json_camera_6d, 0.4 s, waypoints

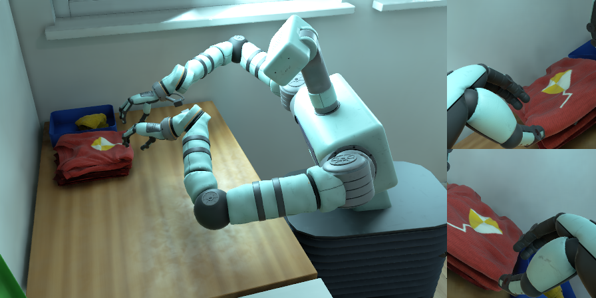R -285 -84 1374, -40 86 32, -88 -26 -41, 32, tips 13 17 104, 18 62 105, 3 62 105. L -251 -13 1262, -51 57 65, 86 31 40, 33, tips 13 -17 104, 18 -62 105, 4 -62 105. Base. Camera 1536, 0 -85 -53
{"right": {"position": [-0.285, -0.084, 1.374], "rotation": [0.271, 0.443, -0.854, -0.876, -0.255, -0.410], "gripper": 0.032, "thumb": [0.013, 0.017, 0.104], "index": [0.018, 0.062, 0.105], "middle": [0.003, 0.062, 0.105]}, "left": {"position": [-0.251, -0.013, 1.262], "rotation": [-0.023, -0.758, 0.652, 0.863, 0.315, 0.396], "gripper": 0.033, "thumb": [0.013, -0.017, 0.104], "index": [0.018, -0.062, 0.105], "middle": [0.004, -0.062, 0.105]}, "base": [0.000, 0.000, 0.000]}

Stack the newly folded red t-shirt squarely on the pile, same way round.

{"right": {"position": [-0.266, -0.142, 1.310], "rotation": [0.205, 0.510, -0.835, -0.978, 0.072, -0.196], "gripper": 0.032, "thumb": [0.013, 0.017, 0.105], "index": [0.018, 0.062, 0.105], "middle": [0.003, 0.062, 0.106]}, "left": {"position": [-0.221, -0.052, 1.170], "rotation": [0.130, -0.654, 0.745, 0.986, 0.167, -0.025], "gripper": 0.033, "thumb": [0.013, -0.016, 0.104], "index": [0.017, -0.062, 0.105], "middle": [0.004, -0.063, 0.105]}, "base": [0.000, 0.000, 0.001]}
